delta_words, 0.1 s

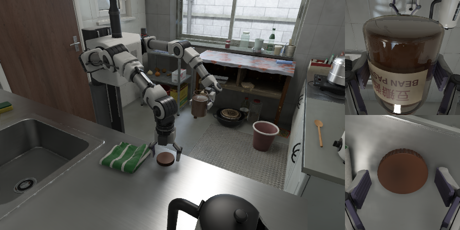R -24 566 649, 0 100 -1, 98 0 -21, 89. L 138 494 957, -49 0 -87, 87 0 -49, 80. Camera 582, 0 50 87, 100 -1 0

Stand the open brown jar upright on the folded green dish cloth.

R right 2 up 17 away 4 L up 1 tipaway 0 close 10
